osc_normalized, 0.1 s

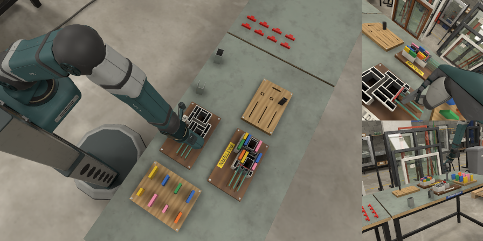R 234 -504 1014, 14 19 -97, 3 -98 -18, 3, tips 16 34 124, 16 58 125, 7 45 63. Base. Camera -10 -587 1960, 29 16 -94, 53 -85 2

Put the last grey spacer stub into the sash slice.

[-0.009, 0.023, -0.007, -0.070, -0.028, -0.013, 1.00, 0.000, 0.000, 0.000, 0.000, 0.000, 0.000, 0.000, 0.000, 0.000, 0.000, 0.000, 0.000]
